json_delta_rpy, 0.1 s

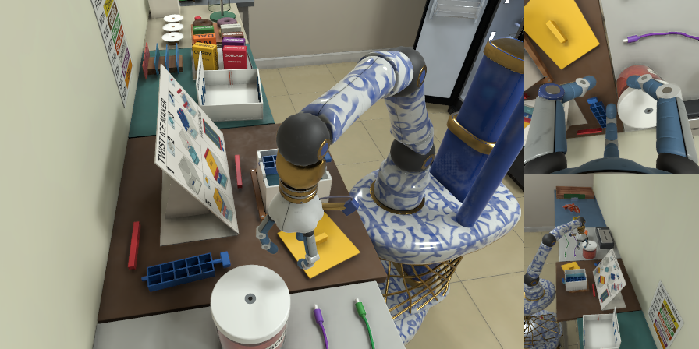R 512 216 165, 1 1 -100, 78 62 2, 52, tips 0 -34 146, 29 17 146, -29 17 146. Base. Camera 700 575 731, -25 -68 -69, -94 35 -1

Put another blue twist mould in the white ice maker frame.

{"arm": {"position": {"x": 10.4, "y": -20.9, "z": -10.4}, "rotation": {"roll": 0.4, "pitch": 1.3, "yaw": 1.8}, "grip": 0.37}}
